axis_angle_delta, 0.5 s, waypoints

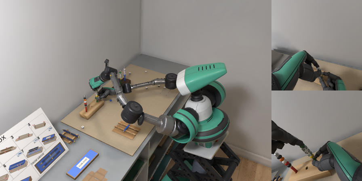R 720 260 75, 17 91 -37, 98 -18 1, 0, tips 17 37 125, 17 56 126, 6 45 63, -10 43 56, -22 42 51. L 718 265 170, 29 -27 -92, -67 -74 0, 0, tips 16 -35 124, 16 -57 125, 6 -44 66, -9 -40 58, -21 -40 52. Base. Camera -311 1120 1092, 51 -63 -58, -78 -63 1

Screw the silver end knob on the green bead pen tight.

right position: -0.1 0.0 0.0; rotation: 0.96 -0.26 0.03 0.2; thumb: 0.1 1.9 -0.7; index: 0.2 -1.6 -0.6; middle: 0.0 0.0 0.0; ring: 0.0 0.0 0.0; little: 0.0 0.0 0.0
left position: 0.1 0.2 0.1; rotation: -0.01 0.00 -1.00 36.3; gripper: 0.0; thumb: 0.0 -0.9 -0.3; index: 0.1 0.8 -0.3; middle: 0.0 0.0 -0.3; ring: -0.1 -0.1 -0.1; little: 0.0 0.0 0.0
base: 0.0 0.0 -0.1
